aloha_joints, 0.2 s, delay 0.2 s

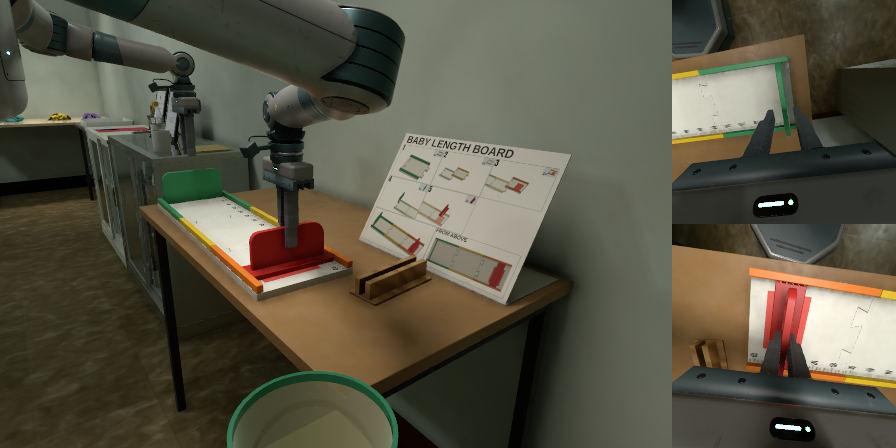R joints 73 10 -99 94 -108 79 -99, 530 44 76, 0 0 -100, -9 100 0, 12. L joints 45 84 -55 87 87 -79 7, 469 686 177, 0 -1 -100, -9 100 -1, 36. Torso joints 826. Base. Camera 204 -730 383, 47 83 -31, 87 -49 1
[0.777, 1.468, -0.964, 1.517, 1.512, -1.379, 0.124, 0.28, 1.267, 0.182, -1.729, 1.640, -1.889, 1.386, -1.725, 0.09, 0.826, 0.000, 0.000, 0.000]

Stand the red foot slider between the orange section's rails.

[0.778, 1.468, -0.964, 1.517, 1.512, -1.379, 0.125, 0.28, 1.276, 0.183, -1.725, 1.648, -1.880, 1.395, -1.721, 0.28, 0.826, 0.000, 0.000, 0.000]
